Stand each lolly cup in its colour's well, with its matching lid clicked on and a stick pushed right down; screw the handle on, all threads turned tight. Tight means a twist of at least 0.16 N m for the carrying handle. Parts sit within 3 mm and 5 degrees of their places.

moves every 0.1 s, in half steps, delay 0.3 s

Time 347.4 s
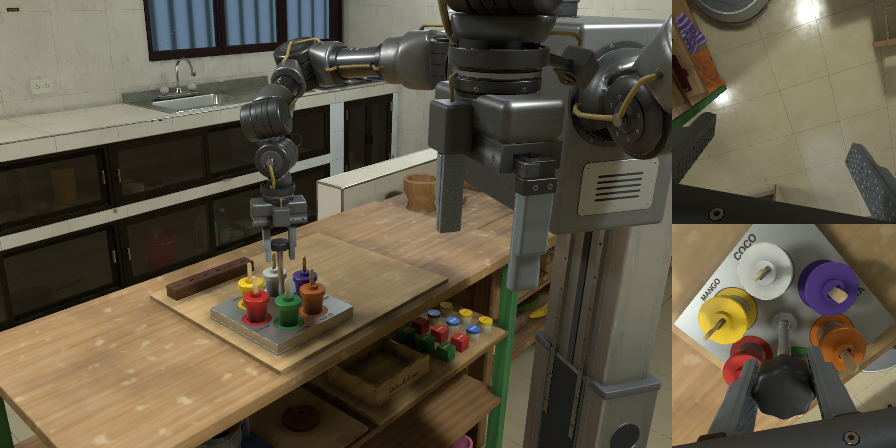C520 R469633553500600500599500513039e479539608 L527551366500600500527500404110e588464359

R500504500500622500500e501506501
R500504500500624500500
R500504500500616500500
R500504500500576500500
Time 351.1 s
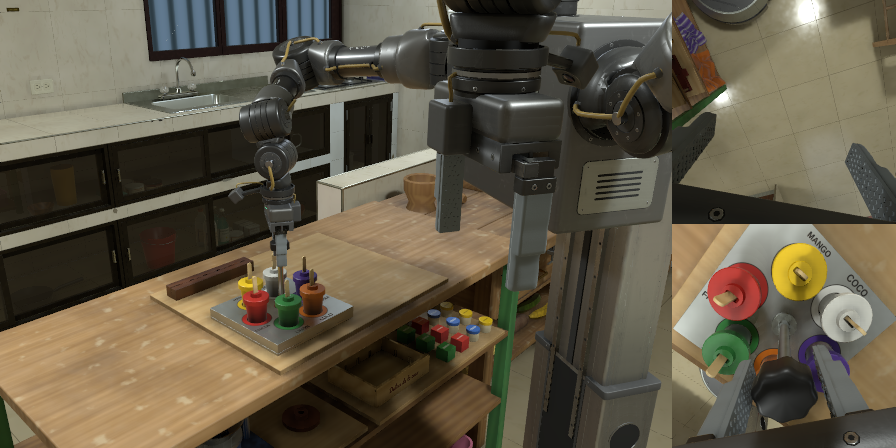C520 R469633554500600500469500595049e479538607 L527551366500600500527500404110e588464359

R501500501500382500500
R500500500500382500500
R500500500500380500500
R500500500500378500500e497490497
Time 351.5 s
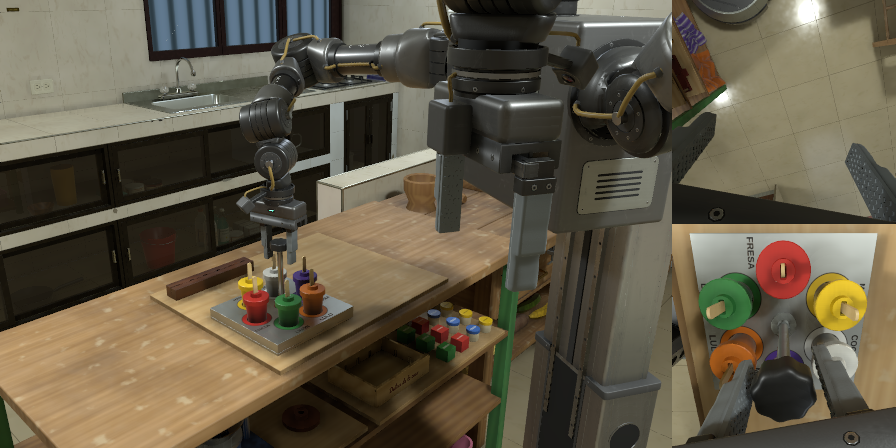C520 R469633554500600500409500542049e478537607 L527551366500600500527500404110e588464359

R500500500500380500500
R500498500500392500500
R500500500500424500500
R500500500500456500482
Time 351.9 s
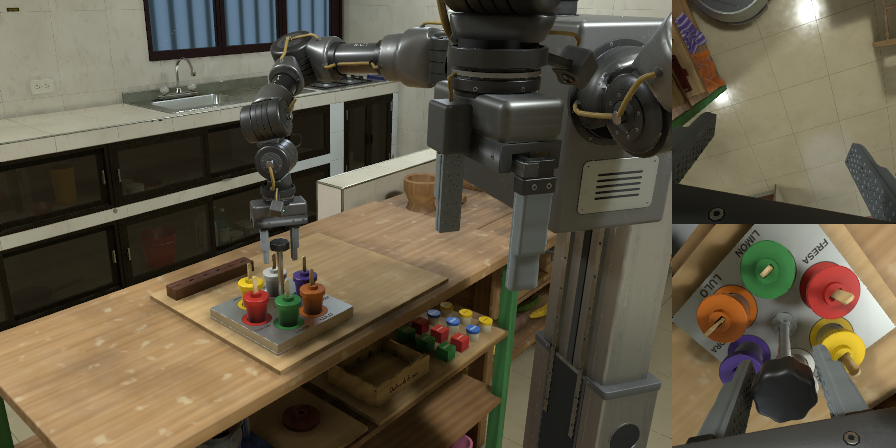C520 R469633554500600500407500462049e478536606 L527551366500600500527500404110e588464359

R500500500500478500500
R500500500500490500500
hold
hold
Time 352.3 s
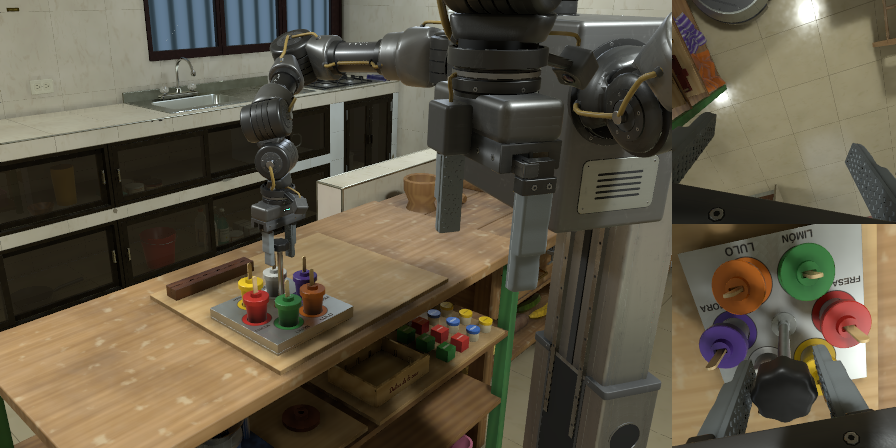C520 R469633554500600500435500424047e478535606 L527551366500600500527500404110e588464359

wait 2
R500500500500546500500
R500500500500592500500
R500500500500620500500e501502504
R500500500500620500500
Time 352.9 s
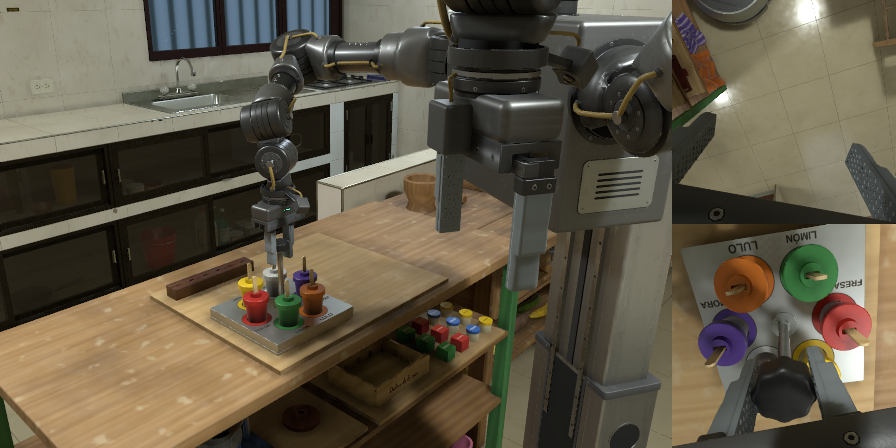C520 R469633554500600500437500422039e478535606 L527551366500600500527500404110e588464359

R500500500500624500500
R500500500500624500500
R500500500500622500500e501502504
R500500500499622501500
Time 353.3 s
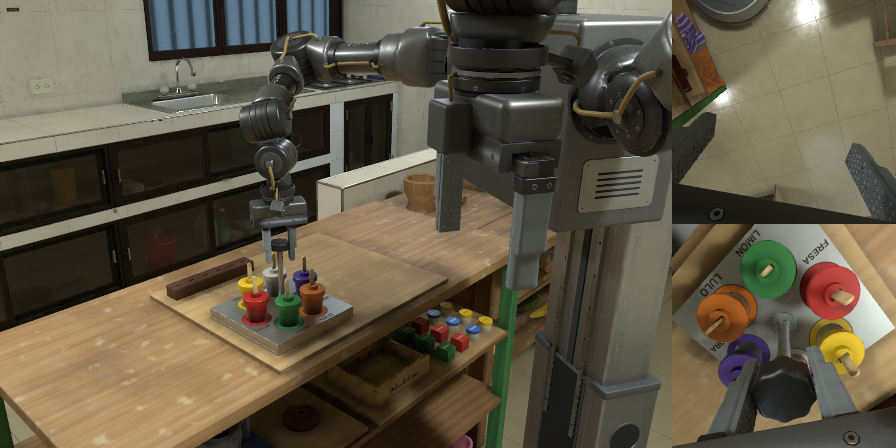C520 R469633554500600500404500471039e478536606 L527551366500600500527500404110e588464359

R500500500499622501500
R500500500500622500500
R500500500500622500500e500502500
R500500500500622500500
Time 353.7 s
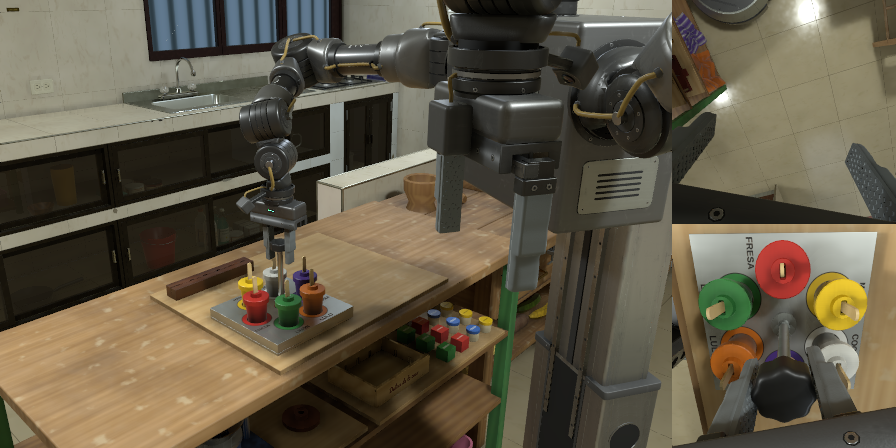C520 R469633554500600500414500552039e478537607 L527551366500600500527500404110e588464359

R500500500500622500500
R500500500500622500500
R500500500500622500500e500502500
R500500500500622500500
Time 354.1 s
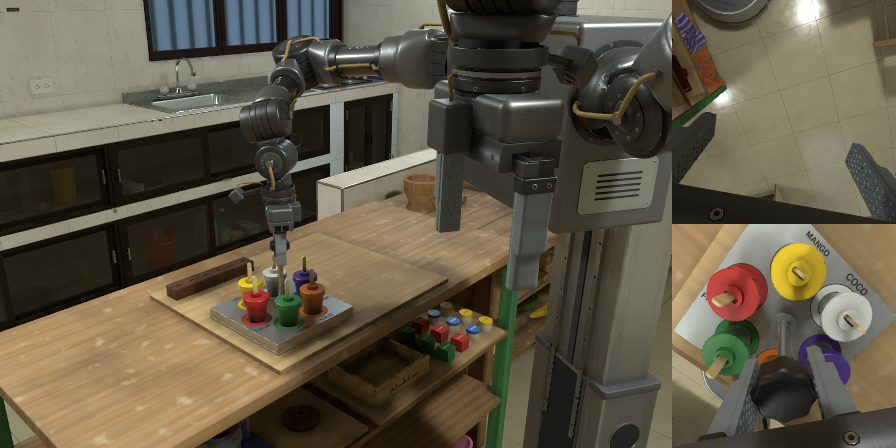C520 R469633553500600500491500600039e479538607 L527551366500600500527500404110e588464359

R500500500500622500500
R500500500500624500500
R500500500500622500500e501504501
R500500500500620500500
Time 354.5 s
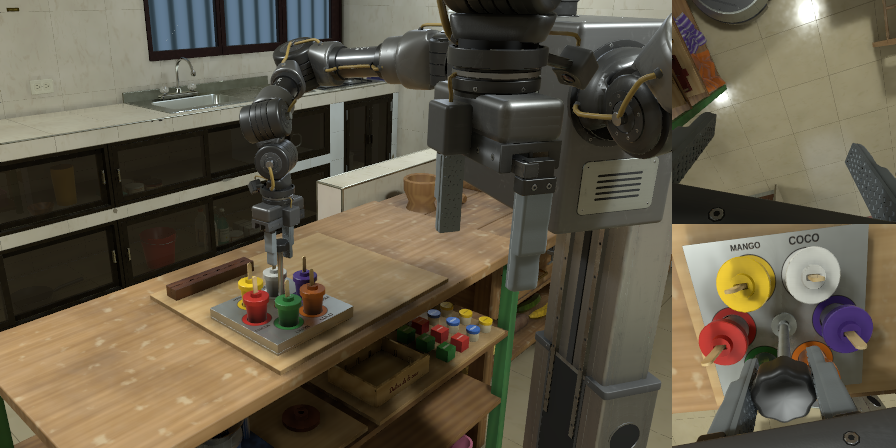C520 R469633554500600500568500573039e479539607 L527551366500600500527500404110e588464359

R500500500500620500500
R500500500500622500500e501504501
R500500500500622500500
R500500500500622500500
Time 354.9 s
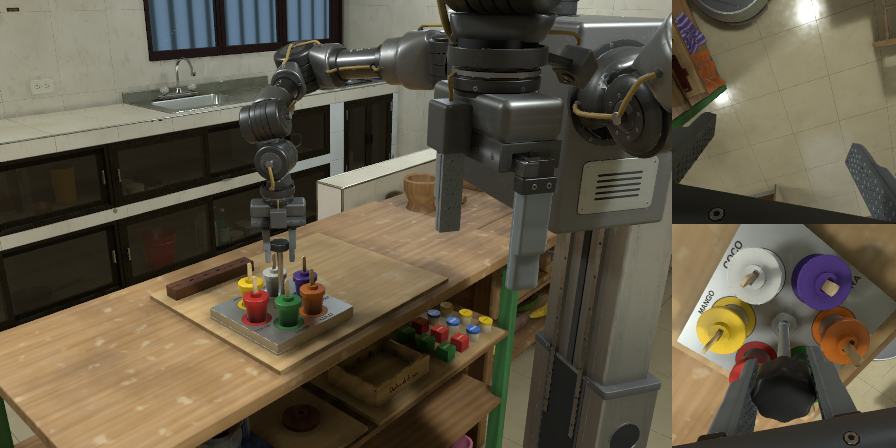C520 R469633554500600500600500508039e479540608 L527551366500600500527500404110e588464359

R500500500500622500500e501504501
R500500500500614500500
R500500500501576501500
hold
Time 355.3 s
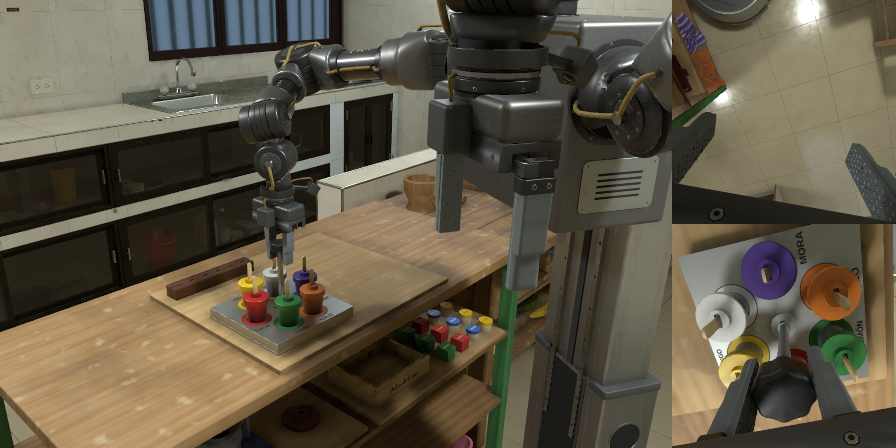C520 R469634554500600500573500432039e480542608 L527551366500600500527500404110e588464359

hold
R500500500500500500500
hold
hold
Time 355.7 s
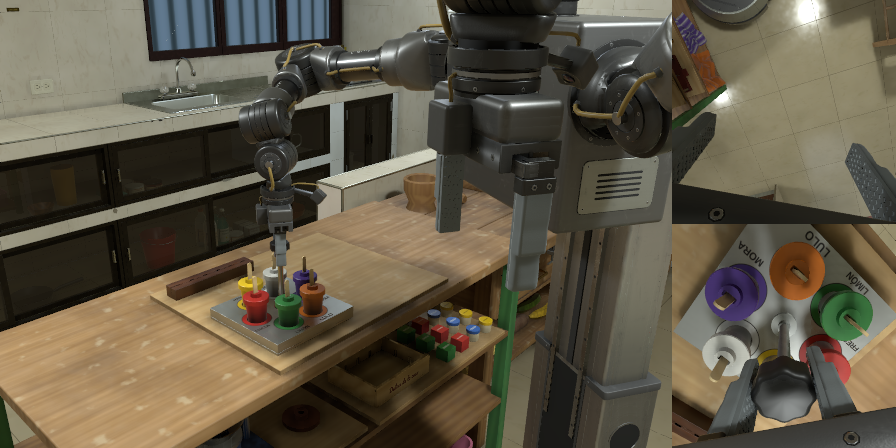C520 R469634553500600500517500401039e480542608 L527551366500600500527500404110e588464359

R500500500500500500510
hold
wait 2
R500500500500476500500
R500500500500432500500
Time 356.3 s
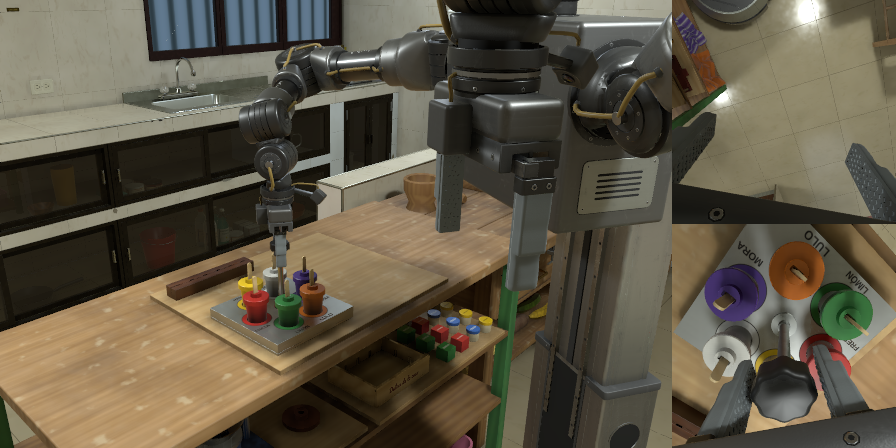C520 R469634554500600500517500401049e480542608 L527551366500600500527500404110e588464359

R500500500500396500500e496490496
R500498500500382500500
R500498500500380500500
R500500500500380500500
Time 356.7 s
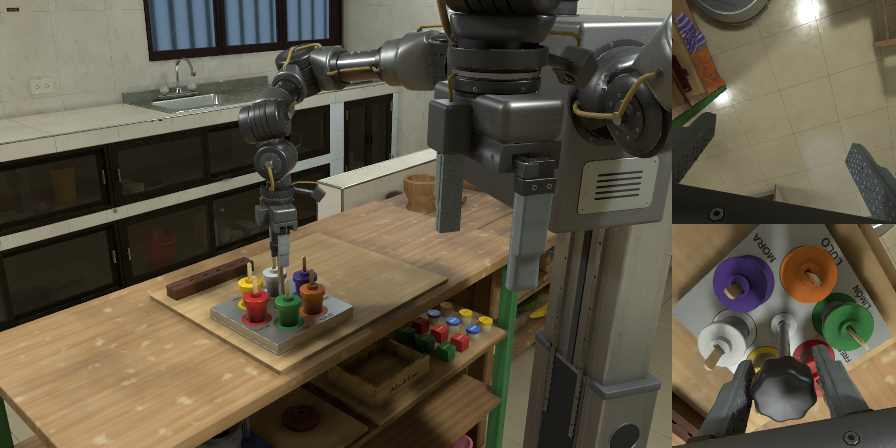C520 R469634553500600500545500410049e480542608 L527551366500600500527500404110e588464359

R500500500500380500500
R500500500500378500500e497492497
R500500500500380500500
R500500500500380500500
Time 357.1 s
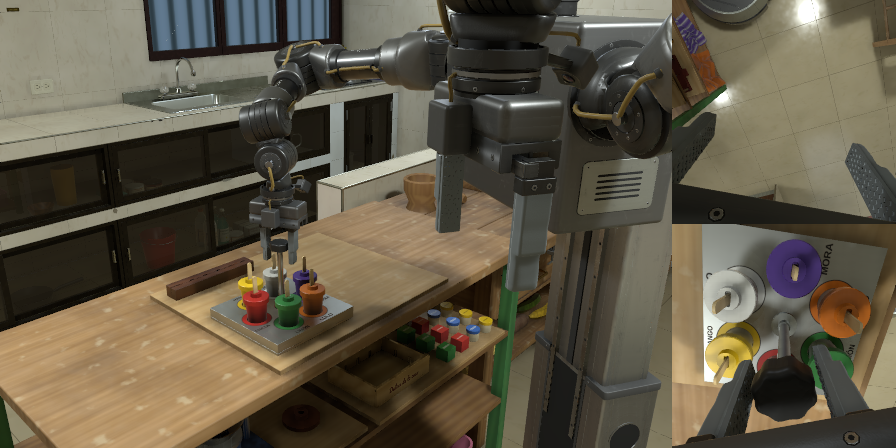C520 R469634553500600500596500471049e480541608 L527551366500600500527500404110e588464359

R500500500500378500500
R500500500500380500500e497492497
R500500500499382501500
R501498501499380501500
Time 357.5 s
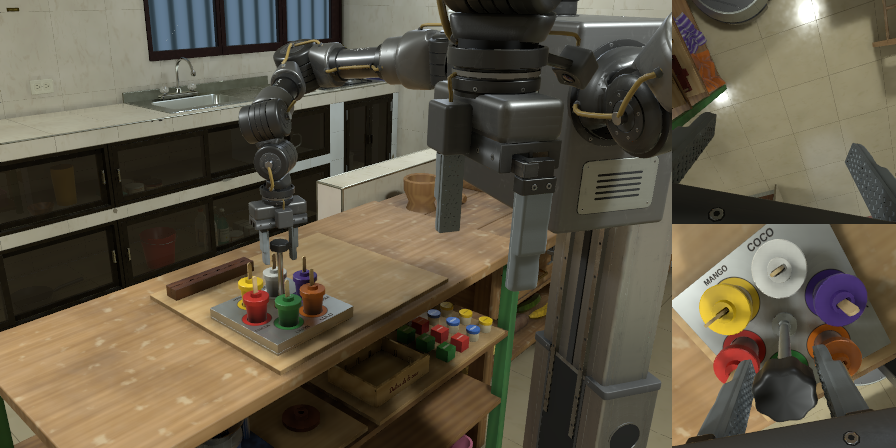C520 R469634553500600500586500552049e479540607 L527551366500600500527500404110e588464359

R501500501500378500500
R500500500500380500500e497492497
R500500500500380500500
R500500500500380500500
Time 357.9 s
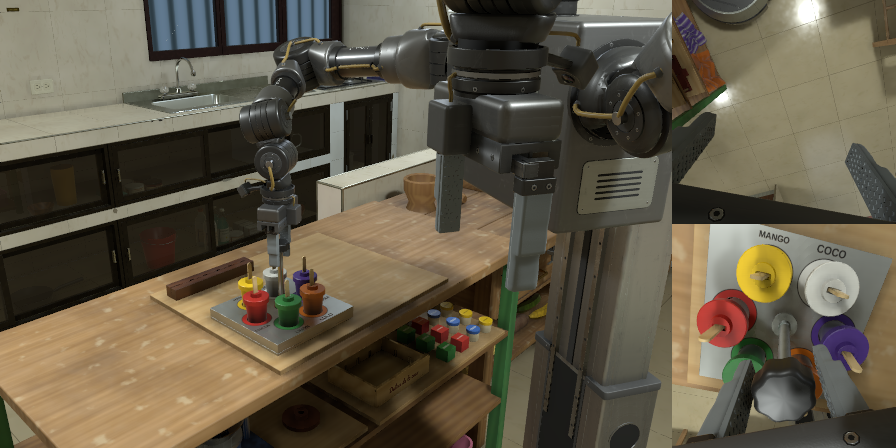C520 R469634553500600500531500595049e479539608 L527551366500600500527500404110e588464359

R500500500500380500500
R500500500500380500500e496490496
R500498500500380500500
R500498500500380500500
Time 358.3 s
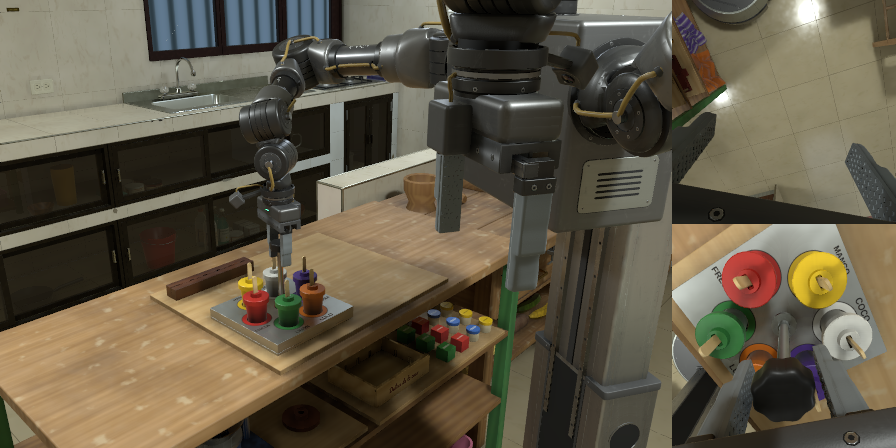C520 R469634553500600500442500581049e479538607 L527551366500600500527500404110e588464359

R500500500500380500500
R500500500500378500500
R500500500500378500500e497492497
R501500501500380500500
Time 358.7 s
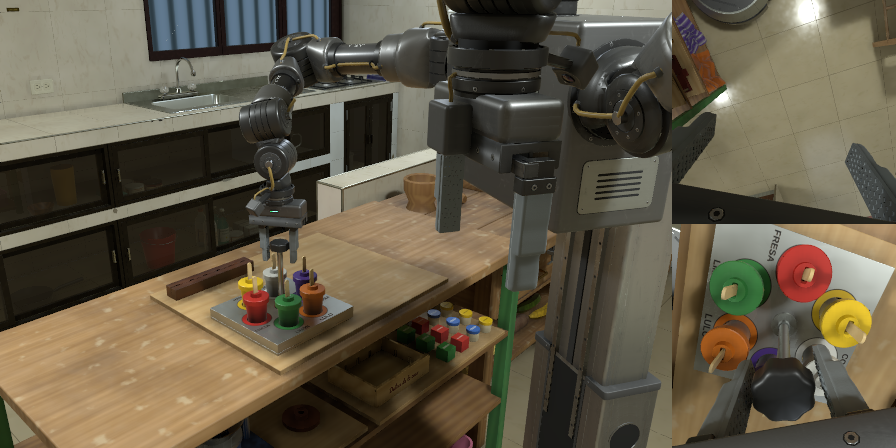C520 R469633553500600500401500513049e478536606 L527551366500600500527500404110e588464359

R500500500500398500500
R500500500500432500500
R500500500500462500482
R500500500500482500500
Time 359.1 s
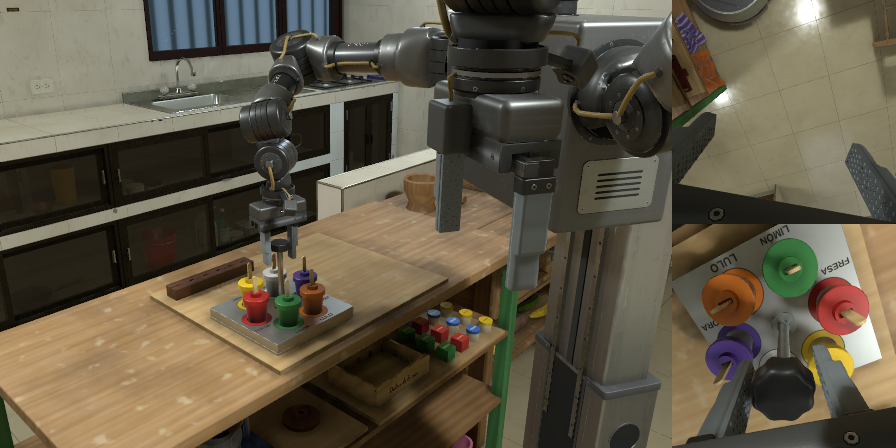C520 R469634554500600500423500436049e478535606 L527551366500600500527500404110e588464359

R500500500500492500500
hold
hold
hold
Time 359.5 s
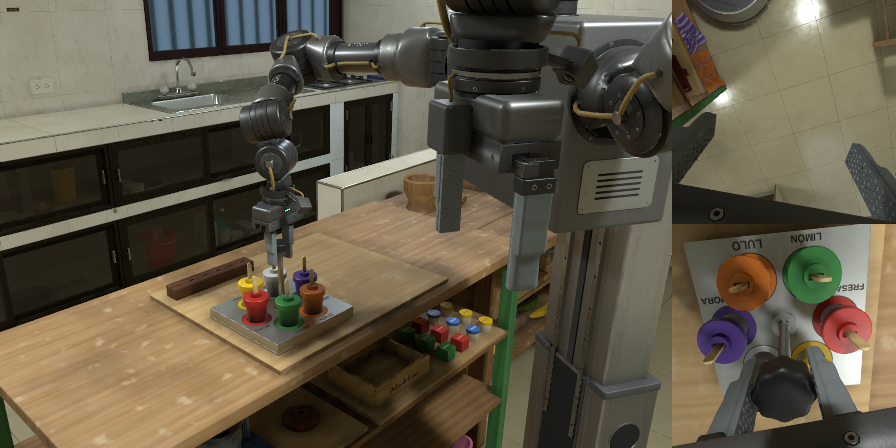C520 R469634554500600500442500419039e478535606 L527551366500600500527500404110e588464359

R500500500500500500490
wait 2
R500500500500546500500e499496499
R500500500500592500500
R500500500500618500500
R500500500500620500500
R500500500500624500500
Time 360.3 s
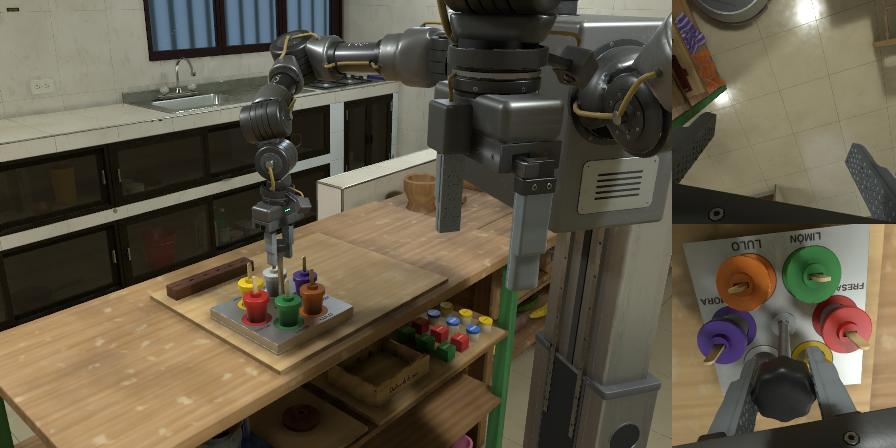C520 R469634554500600500435500424038e478535606 L527551366500600500527500404110e588464359

R500500500500624500500e501504501
R500500500500622500500
R500500500500622500500
R500500500499622501500e504506504
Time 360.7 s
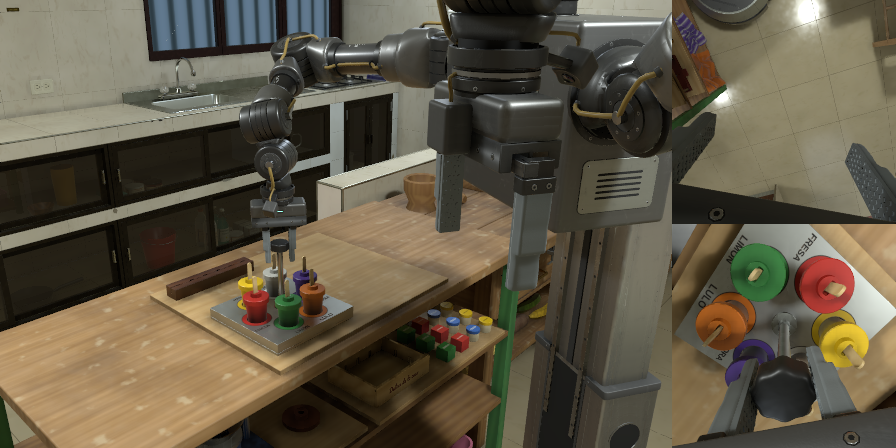C520 R469634554500600500400500496038e478537606 L527551367500600500527500404110e588464359

R500500500500620500500
R500500500500622500500
R500500500500622500500e501504501
R500500500500624500500
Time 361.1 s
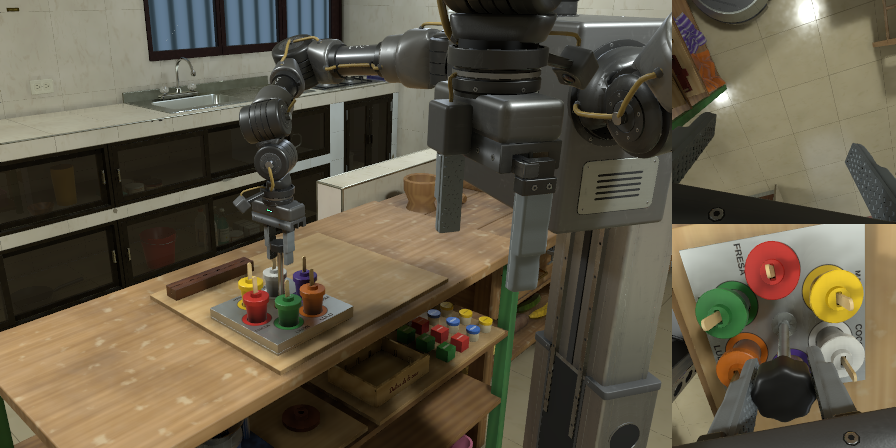C520 R469634554500600500430500572038e479538607 L527551366500600500527500404110e588464359

R500500500500622500500
R500500500500622500500
R500500500500620500500e500500500
R500500500500622500500
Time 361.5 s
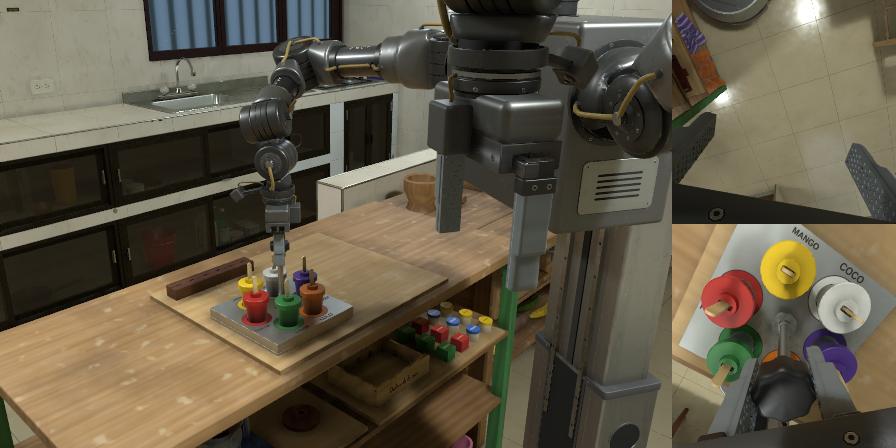C520 R469634553500600500506500600038e479538607 L527551366500600500527500404110e588464359

R500500500500622500500
R500500500500622500500
R500500500500622500500
R500500500500622500500e500502500
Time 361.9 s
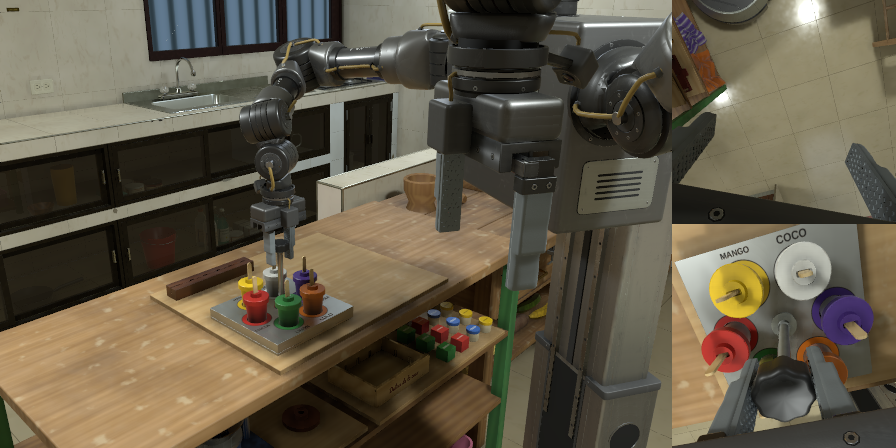C520 R469634553500600500578500563038e479539608 L527551366500600500527500404110e588464359

R500500500500624500500
R500500500500622500500
R500500500500622500500
R500500500500622500500e500502500
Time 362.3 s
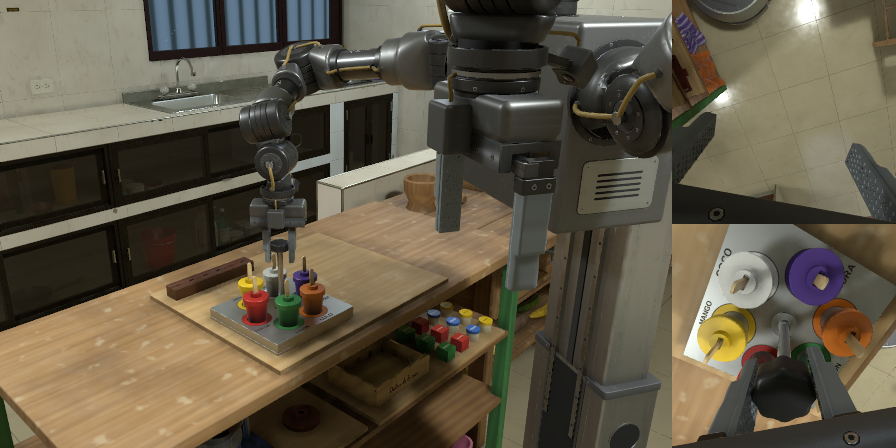C520 R469634553500600500599500484038e480541608 L527551366500600500527500404110e588464359

R500500500500616500500
R500500500500576500500
hold
R500500500500506500500
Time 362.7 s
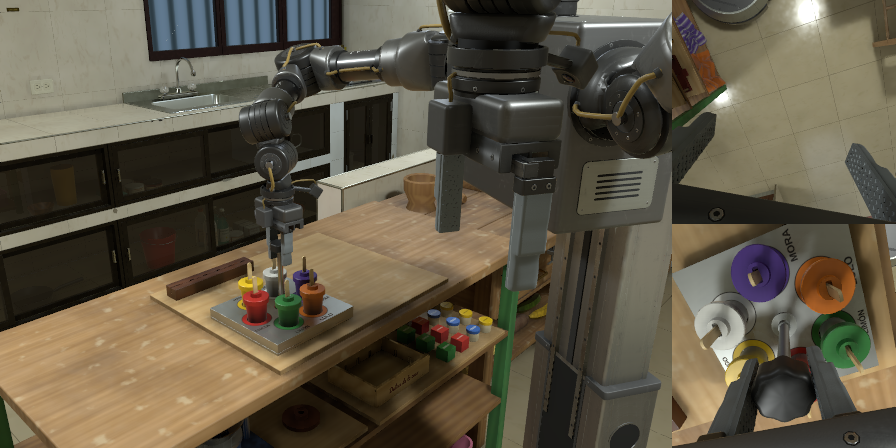C520 R469634553500600500563500422038e480542608 L527551366500600500527500404110e588464359

hold
hold
R500500500500500500510
hold
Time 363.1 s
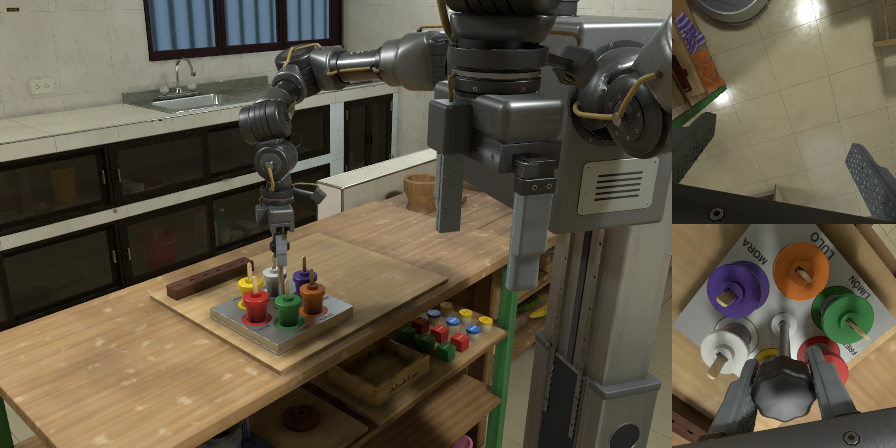C520 R469634554500600500523500403038e480542608 L527551366500600500527500404110e588464359

hold
hold
R500500500500474500500
R500500500500432500500
R500500500500396500500e499494499
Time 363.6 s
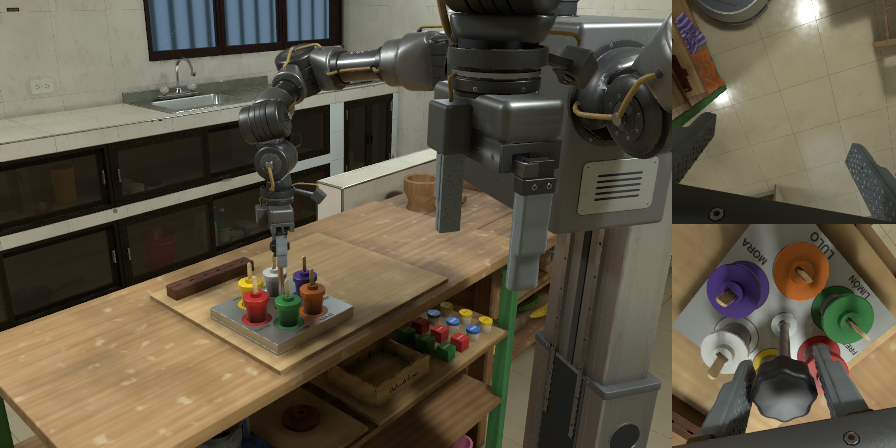C520 R469634553500600500523500403048e480542608 L527551366500600500527500404110e588464359

R500500500500382500500
R500498500500380500500
R501500501500380500500e499494499
R501500501500380500500
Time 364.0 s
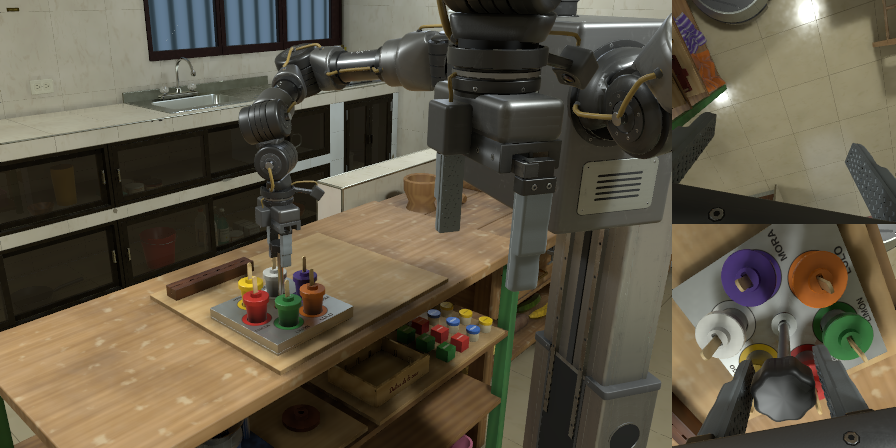C520 R469634554500600500558500419048e480542608 L527551366500600500527500404110e588464359

R500500500500380500500
R500500500500380500500
R500500500500380500500e497492497
R500500500500380500500
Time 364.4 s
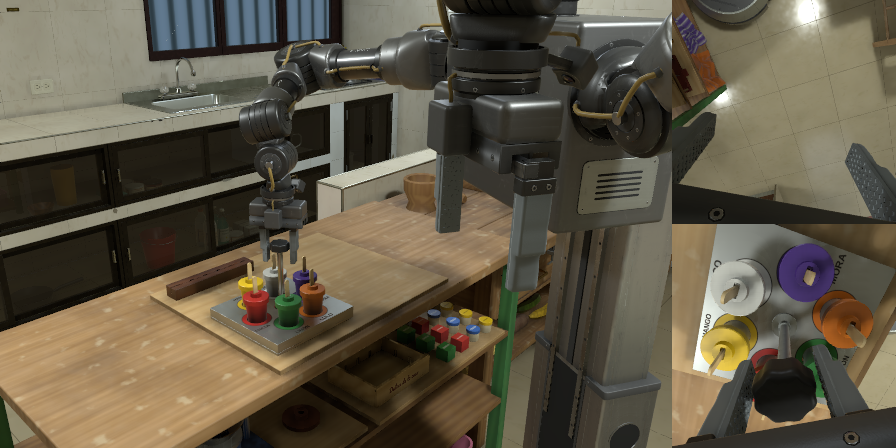C520 R469634554500600500599500488048e480541608 L527551366500600500527500404110e588464359

R500498500500380500500
R500500500500380500500
R500500500500380500500e496490496
R500500500500380500500
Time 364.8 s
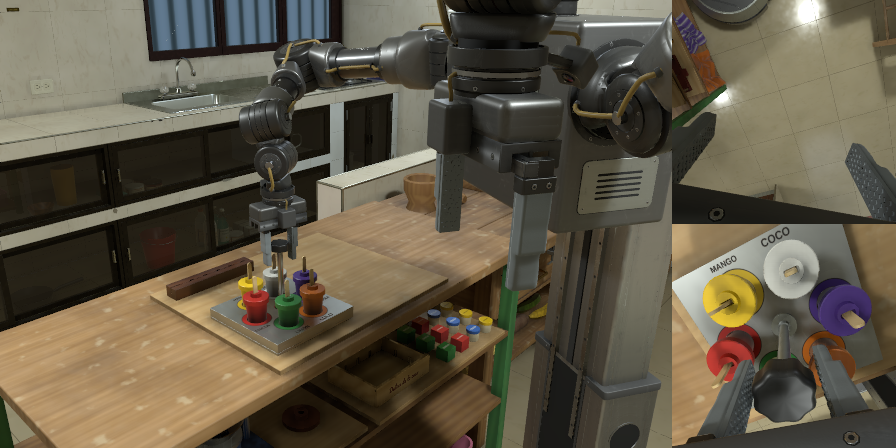C520 R469634554500600500576500565048e479540607 L527551366500600500527500404110e588464359

R500498500499380501500
R500498500500378500500
R500500500500380500500
R500500500500378500500e497492497
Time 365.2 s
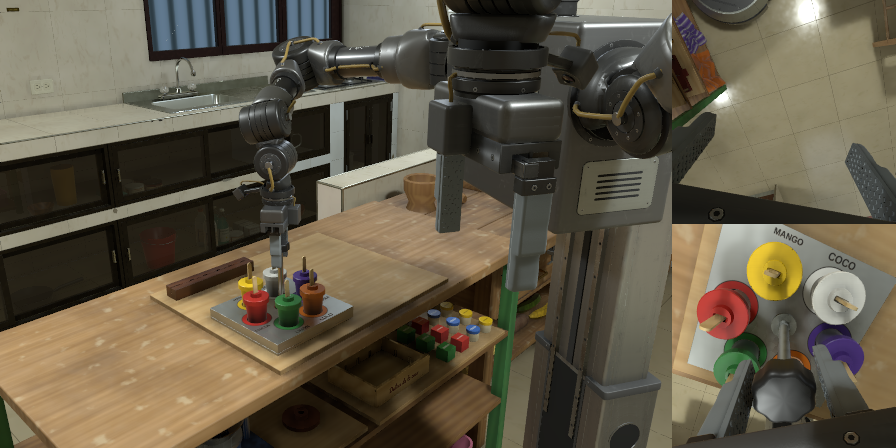C520 R469634554500600500504500600048e478538607 L527551366500600500527500404110e588464359

R500500500500380500500
R500500500500380500500
R500500500500380500500e497490497
R500500500500380500500
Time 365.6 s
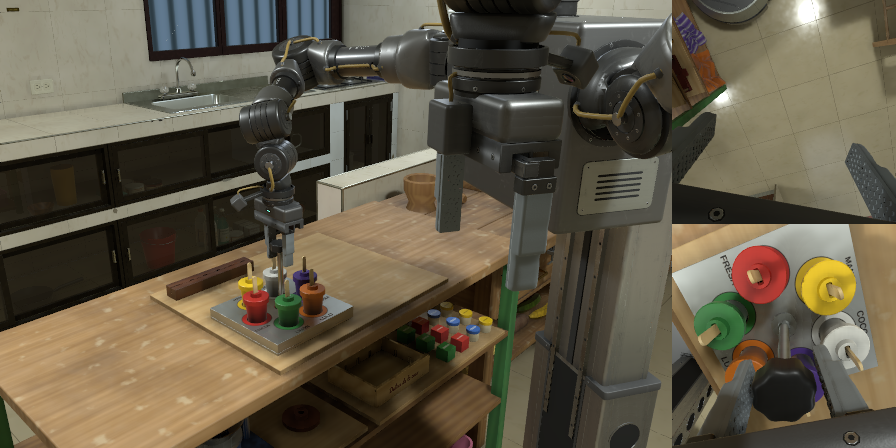C520 R469634554500600500429500570048e478538607 L527551366500600500527500404110e588464359

R500500500500380500500
R500500500500380500500
R501500501500380500500
R501500501500398500500
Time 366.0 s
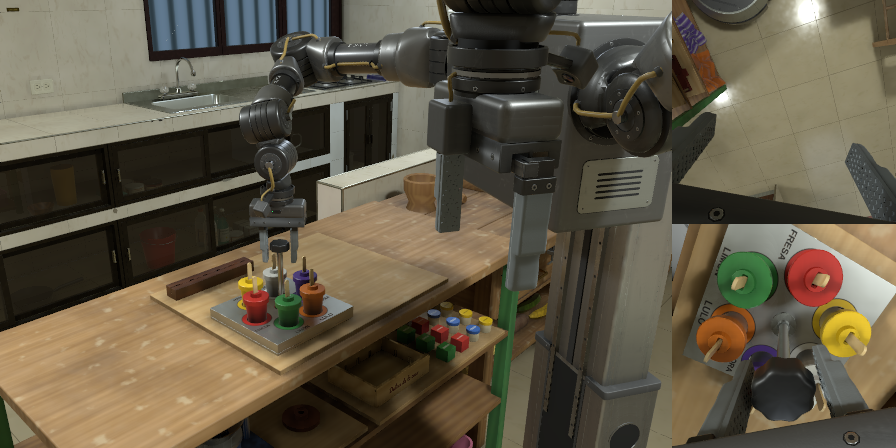C520 R469634554500600500400500495048e478536606 L527551366500600500527500404110e588464359

R500500500500434500500e497492497
R500500500500464500483
R500498500500482500500
R500498500501490499500
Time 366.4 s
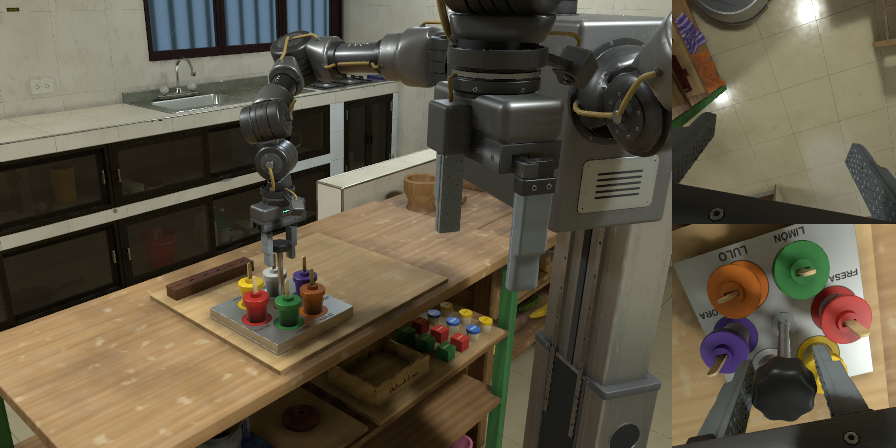C520 R469634554500600500433500426048e478536606 L527551366500600500527500404110e588464359

hold
hold
R500500500
R500500500500500500490
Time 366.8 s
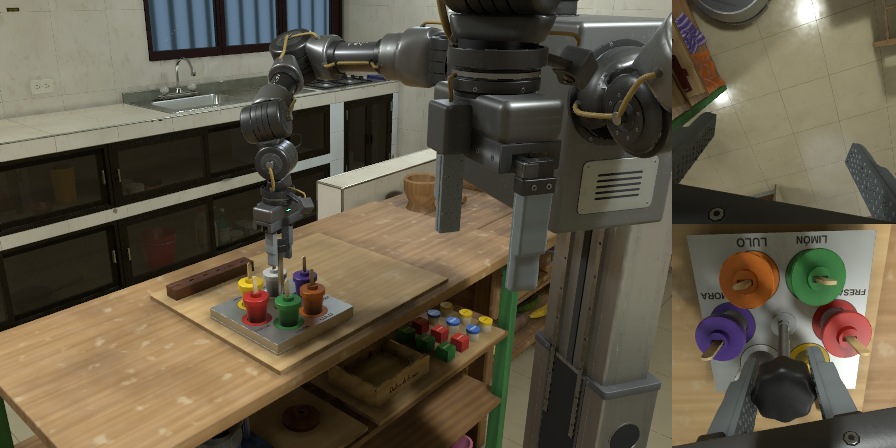C520 R469634554500600500447500415039e477535606 L527551366500600500527500404110e588464359

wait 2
R500500500500546500500
R500500500500592500500
R500500500500618500500
R500500500500620500500e501504501
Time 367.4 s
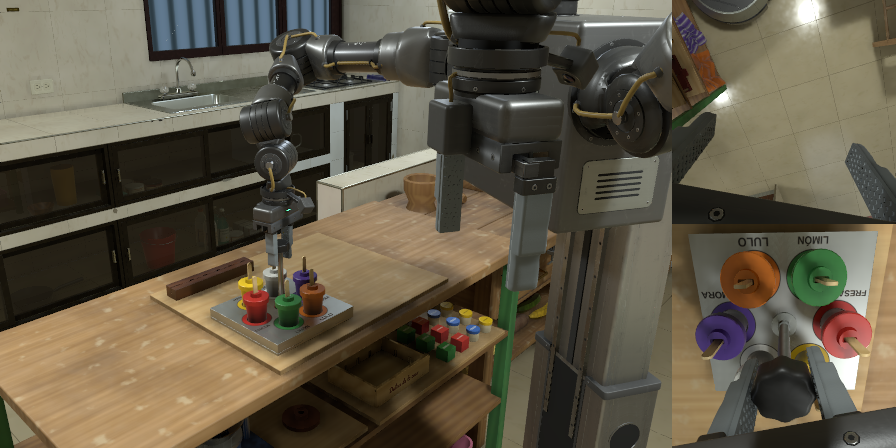C520 R469634554500600500448500415039e477535606 L527551366500600500527500404110e588464359

R500500500500620500500
R500500500500620500500
R500500500500618500500
R500500500500620500500e501500504
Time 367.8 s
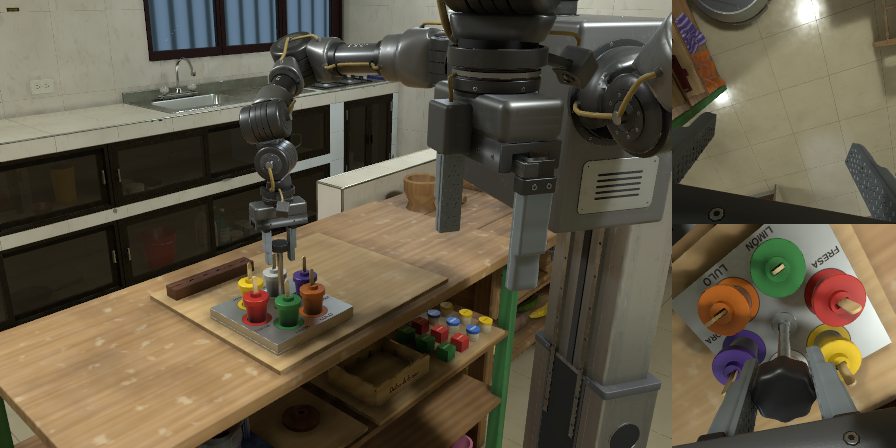C520 R469634554500600500405500468039e478536606 L527551366500600500527500404110e588464359

R500500500500622500500
R500500500500620500500
R500500500500620500500
R500500500500620500500
